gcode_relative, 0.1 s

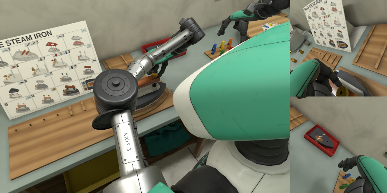R 381 -419 242, 1 -1 -100, 98 -20 1, 96, tips 15 -12 123, 24 106 124, 6 106 125, -10 40 66, -21 39 59. L 502 -138 153, 4 2 -100, -70 -71 -5, 14, tips 13 -26 125, 15 -67 125, 7 -43 74, -10 -40 66, -21 -39 59. Base. Camera 73 240 655, 53 -40 -75, -63 -78 -2

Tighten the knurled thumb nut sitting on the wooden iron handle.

T2 G91 G1 X0.0 Y0.0 Z0.0 A0.1 B0.0 C0.4 S12.6
T2 M100 (thumb) 0.0 -1.2 0.1
